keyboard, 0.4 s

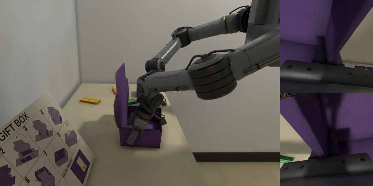R 5 488 1027, -38 92 3, -9 0 -100, 14. L -25 480 784, -39 92 4, -8 1 -100, 14. Base. Camera 510, 1 33 94, 100 -3 0

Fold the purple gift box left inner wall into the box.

R> x3 L> s1 x8
